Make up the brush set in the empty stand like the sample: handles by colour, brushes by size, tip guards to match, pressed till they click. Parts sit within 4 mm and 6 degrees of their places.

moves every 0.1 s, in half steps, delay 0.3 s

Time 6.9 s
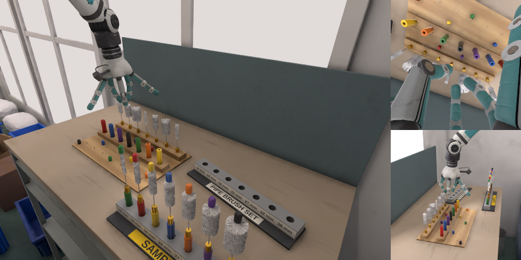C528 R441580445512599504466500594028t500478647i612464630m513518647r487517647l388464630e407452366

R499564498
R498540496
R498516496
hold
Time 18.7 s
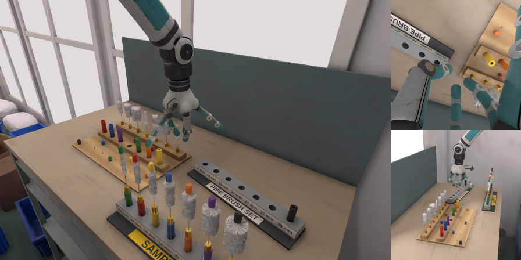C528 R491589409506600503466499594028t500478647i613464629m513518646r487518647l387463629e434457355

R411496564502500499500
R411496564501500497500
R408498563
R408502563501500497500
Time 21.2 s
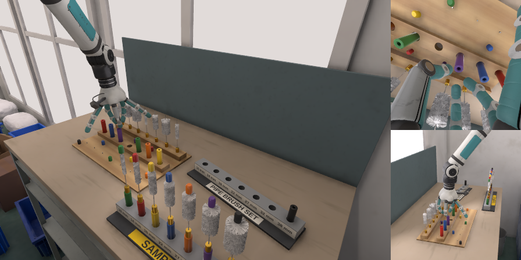C528 R430603454511599504466500594028t500478647i613464629m513518646r487518647l387463629e406468381

R497530495t500505500r503495500
R499518498t500505500m497496500r503495500
Rt500505500m497496500r503495500
Rt500505500m497496500r503495500
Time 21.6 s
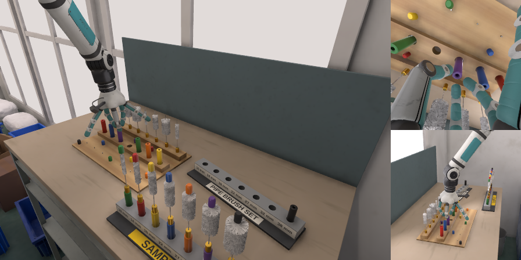C528 R430608453512599504465501594025t500480647i613464629m512517647r488516647l387463629e406470383

Rt500501500m500499500r504495500
R498496496t500504498i500500501m498497498r503497498
R498486496t500510494i497501503m495493495r505494494l504501504
R501468497t500514491i494502505m492490493r506491492l506502505
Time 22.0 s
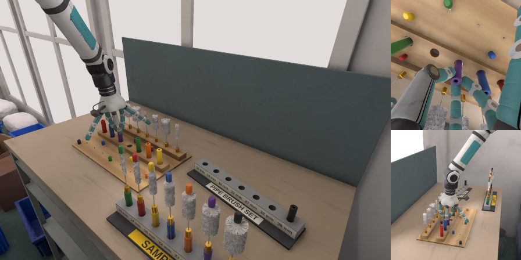C528 R430610453512599504465501594015t500485648i613464629m509513647r491511648l387463629e406472384

R501438497t500511494i494502505m494492495r505493495l506502505
R506416493i494502505l506502505
R530420475i494502505l506502505
R558436455i494502505l506502505
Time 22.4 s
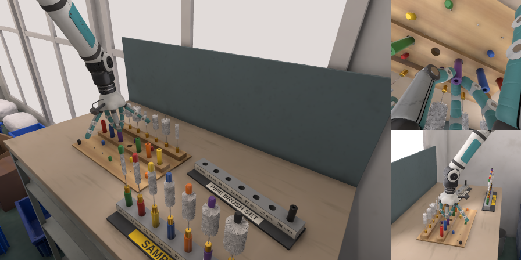C528 R429607453512599504465501594012t500486647i610464631m509512647r493510646l390464632e406470383

R579456443t500511494i494502504m495491495r505492495l506502504
R586472438i494502504l506502504
R588484434500502500500i493502504
R588488434i493502504l505502503
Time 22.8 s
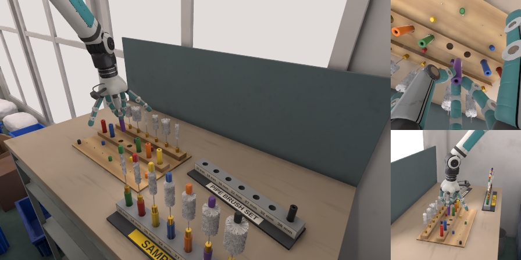C528 R436591448512599504465500594012t500486647i603467637m509513647r492510647l397466638e407459374

R588492434i494502504
R588496434498500501500i494502503
R588498434i496501502l503501501
R588500434
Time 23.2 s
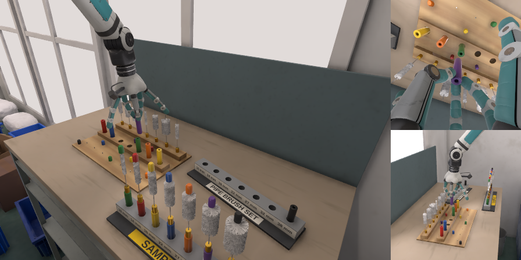C528 R455587434512599504466500594012t500486647i595469642m509512647r492510647l403468642e415454365

R588500434500502500500t500512493i499500500m494490494l503501501
R588502434r506492494l503501502
R588502434
R589502436r506491494
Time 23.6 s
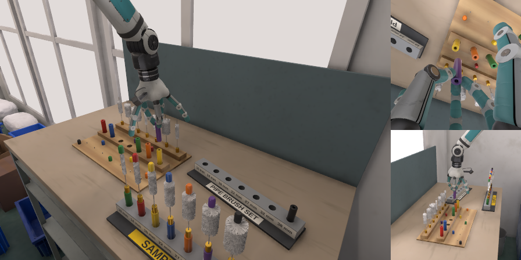C528 R475587421511599504466500594012t500486647i590471645m509512647r492510647l408470644e424454359

R589502436l501500500
R588504434
R588506434
R588504434
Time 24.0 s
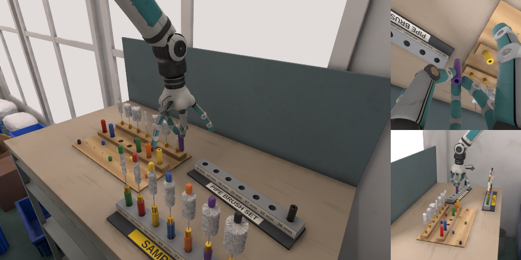C528 R495588407510599504466500594012t500486646i589471645m509512647r493510646l410471645e434456353

R588504434500502500500
R588506434
R588508434
R588508434
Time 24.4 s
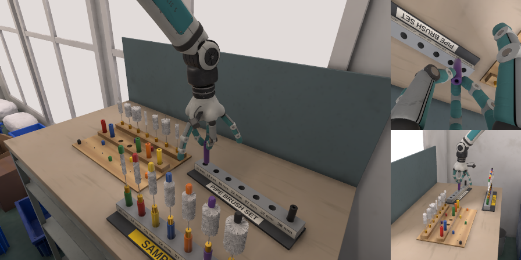C528 R514590393510599504466500594012t500486646i589471645m509512647r493510646l411471645e443460348

R588508434
R587510435
R582514439
R572516446499502498500m493489493r505492495
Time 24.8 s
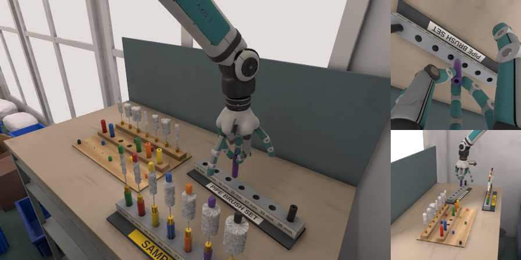C528 R534591379510599504467500594012t500486646i589471645m509512647r493510646l411471645e454468341

R551516463
R527514478
R511508490t501513493
Rt501513492
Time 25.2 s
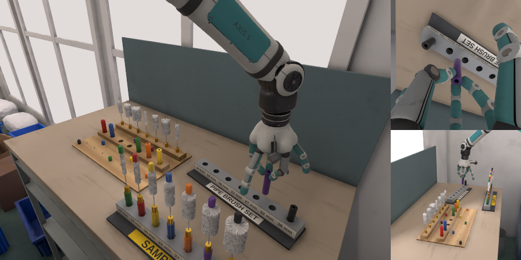C528 R552595366510599503468500595012t500486646i589471645m509512647r493510646l411471645e463479336

hold
Rt501514492r506491494
hold
Rt501514492m492488492
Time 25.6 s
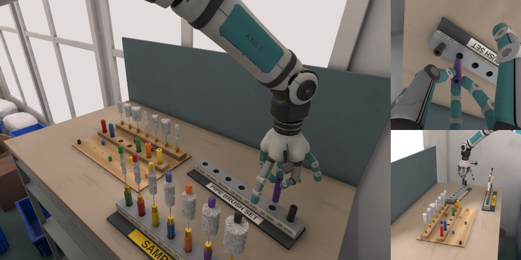C528 R556597363510599503468500595012t500486646i589471645m509512647r493510646l411471645e466483335

hold
R496498502
hold
hold
hold
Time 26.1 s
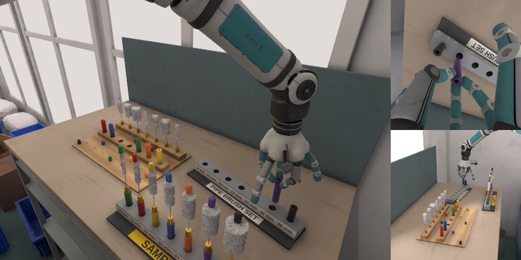C528 R556597363510599503468500595012t500486646i589471645m509512646r493510646l411471645e465483335

R499506498497500504500
R499516498494500507500
R500528500494500507500
R500534500498500505500
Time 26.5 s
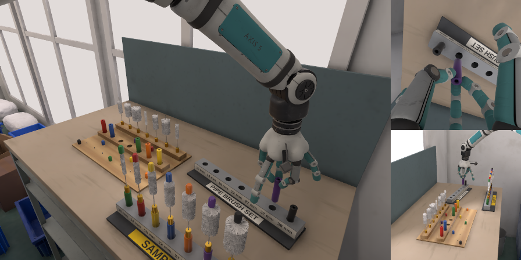C528 R556597363510599503468500595012t500486646i589471645m509512646r493510646l411471645e465483335

R499538498499500503500
R498536496
R497532499
R497524499
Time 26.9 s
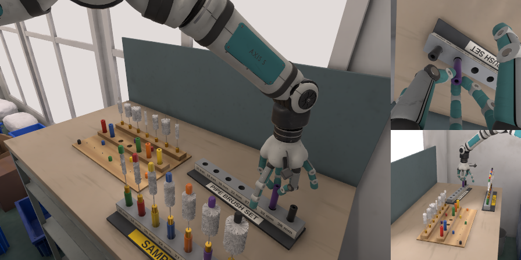C528 R556604363505600500468502595012t500486646i589471645m509512646r493510646l411471645e468490336

R497514499
hold
hold
Rt501511494m495490494r505494496
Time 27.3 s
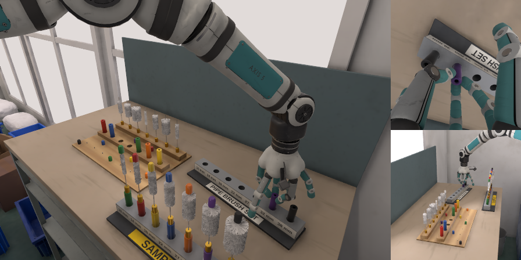C528 R556611363505600500468502595012t500486646i589471645m509512646r493510646l411471645e469495337

R497500499t500504498m498497498r502498499
R497498499t500499500m500501500r499500500
Rr499500500
Rt500499500m500501500r499501500
Rm501501500
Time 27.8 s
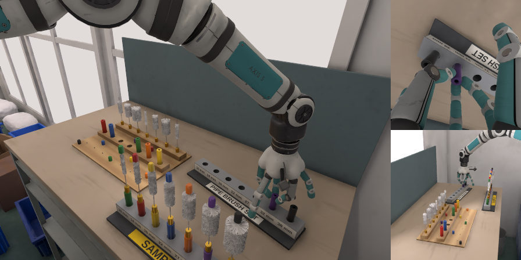C528 R556611363505600500468502595012t500486647i589471645m509512646r493510646l411471645e469495337

Rt500497499m502502499r498503499
Rt500493499i508498496m504505499r496506499l492498496
Rt500494500i515495491m504504500r496506500l487496492
Ri516495490m502502501l487496492
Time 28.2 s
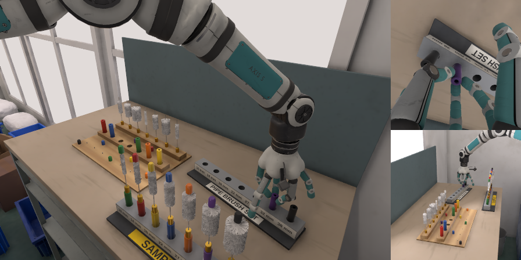C528 R556611363505600500468502595016t500484647i589471645m509514647r491512647l411471645e469495337

Ri514495490l487496491
Ri510497493l490497493
R499494498i507498494l492497494
R499484498l494498495
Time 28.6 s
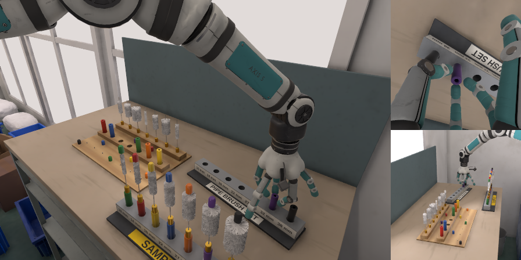C528 R556611363505600500468502595028t500478646i602467638m513518646r487517646l400468639e469495337

R494472501i502499498
R472464515i504499496
R446462532i504499496
R426468546502498499500i502499498
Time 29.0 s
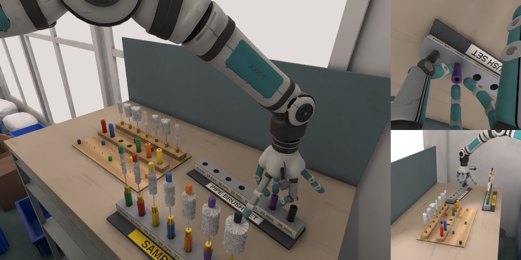C528 R556610363505600500468502595028t500477647i610464632m513518647r487518646l389464631e469494337

R415478553i503499497
R410486558501500497500i502499497
R412488557i501500499
R411490555502500499500i502499498
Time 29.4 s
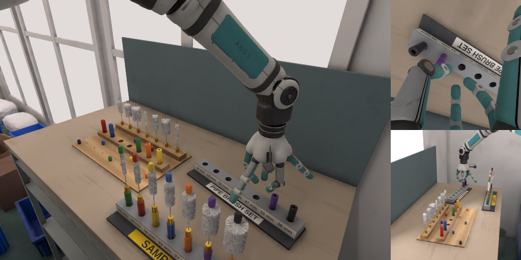C528 R546602369506600500468502595028t500477647i611464631m513518647r487518646l387464630e464482339

R411492555i502499498
R411494555502498499500
R411494555
R411494555502500499500
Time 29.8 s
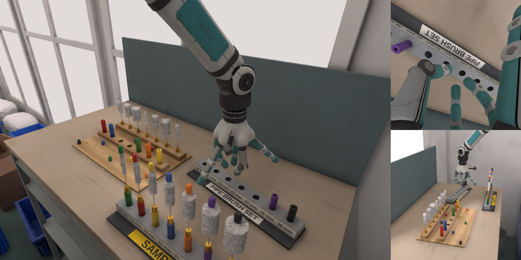C528 R527600382508600501468502595028t500477647i611464631m513518647r487518646l387464630e454471345

R411496555502500499500
R411496555
R411496555502498499500
R411498555
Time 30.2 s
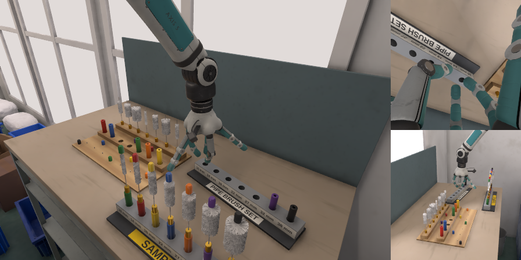C528 R508599395509600502467501594028t500477647i613463629m513518647r487518646l387464630e444464352

R413498554502500499500
R412500552502500499500
R412502552
R420506551502500499500
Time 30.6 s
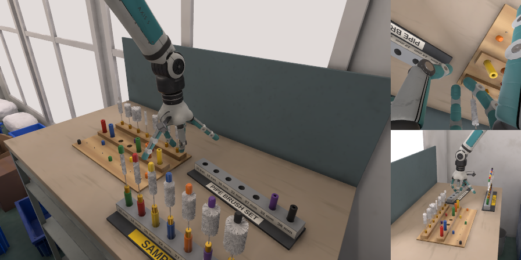C528 R488599408510599503466501594028t500477647i613463629m513518647r487518646l387464630e434460358

R428510545
R447514529
R472512515503498501500
R489508505
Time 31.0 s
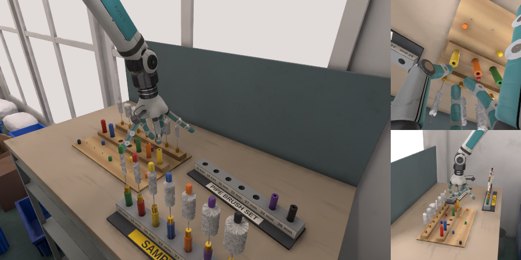C528 R470600420511599503466501594028t500477647i613463629m513518647r487518646l387464630e425459364

hold
hold
hold
hold
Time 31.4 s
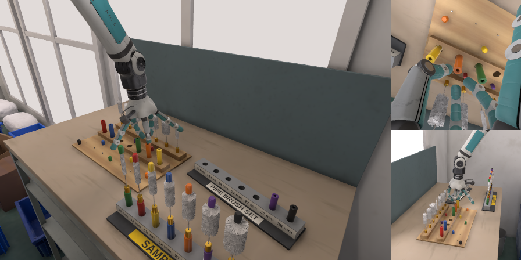C528 R462603425511599504466500594028t500477647i613463629m513518647r487518646l387464630e422460368

hold
R502496495
hold
R500498496
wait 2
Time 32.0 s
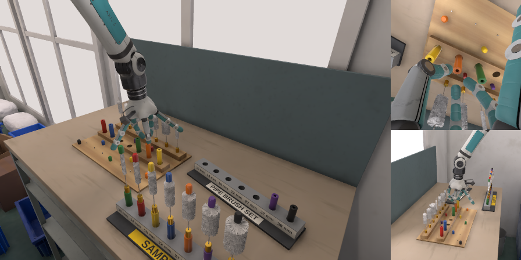C528 R462603425511599504466500594028t500477647i613463629m513518647r487518646l387464630e422460368

R497514499
R496528500499502498500t500502500m499498500r501499500
R497534499t500505500m497496500r503497500
R499532498t500505500m497496500
R499518498t500505500m497495500r503496500
